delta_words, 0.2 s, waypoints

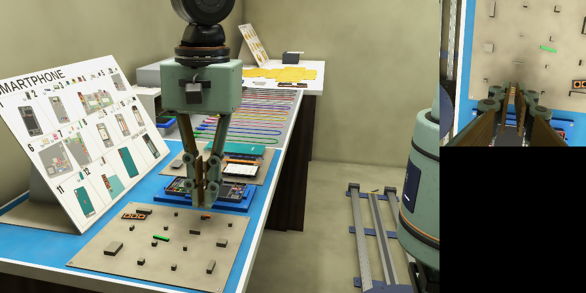R -32 321 621, -1 100 -1, -96 -1 27, 9. Camera 1181, 0 35 94, 100 1 0

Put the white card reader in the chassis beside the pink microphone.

R right 27 down 1 away 47 tipaway 1 tipright 1 close 2
